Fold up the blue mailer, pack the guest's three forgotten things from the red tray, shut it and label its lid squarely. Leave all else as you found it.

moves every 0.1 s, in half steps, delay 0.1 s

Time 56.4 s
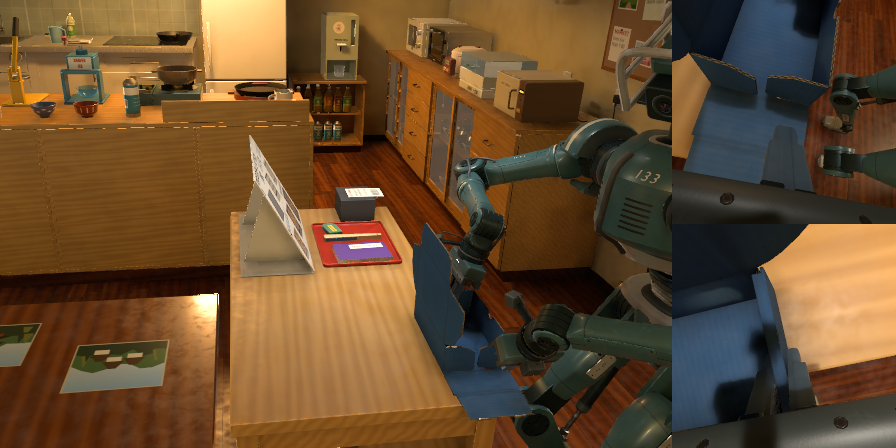C524 R569688558466594494485500599009e595635636 L589682493490577563599500515000e653618415

hold
hold
hold
hold
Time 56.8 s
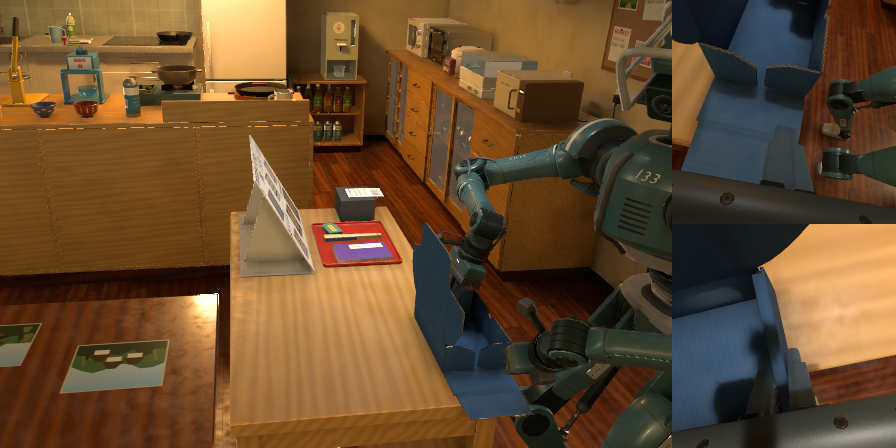C524 R569688558466594494485500599009e595635636 L590681490489574566599500515000e657618414

L520514454490500513500
L541528407480500526500
L549536388480500526500
L541540402485502520500
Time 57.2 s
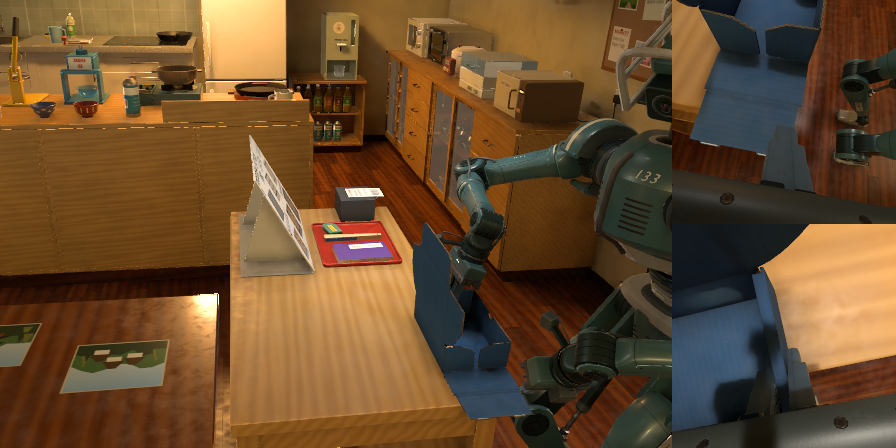C524 R569688558466594494485500599009e595635636 L595685477480578560598514515000e666616412

L519544452491502509500
L498546505
L483550534
L481554538
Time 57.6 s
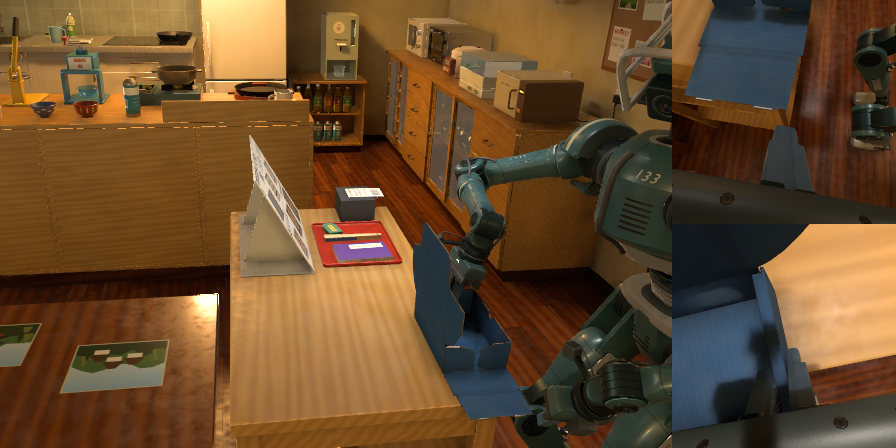C524 R569688558466594494485500599009e595635636 L598695470476579556597521513000e674615411

L482552536e451522507
L486540531500498500500
L489494519509496500500
L496450509518492499500
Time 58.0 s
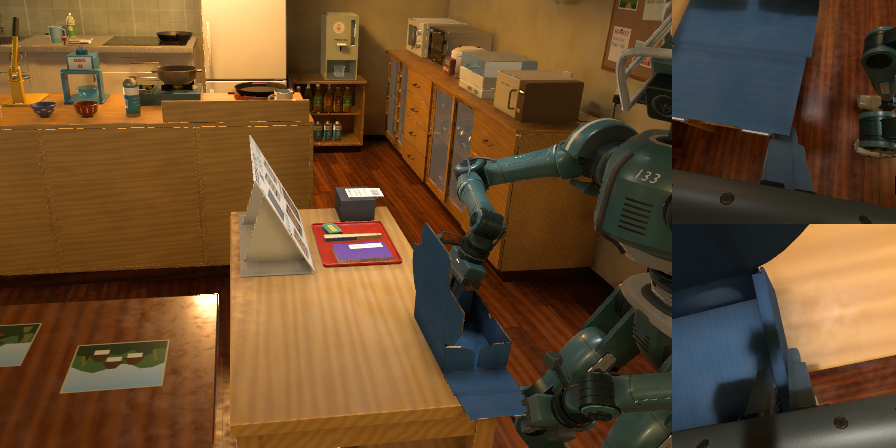C524 R569688558466594494485500599009e595635636 L595704478476579557597520514000e664620413

L496426509524478495500
L495422515528462491500
L493430521527452488500
L492440523519450487500
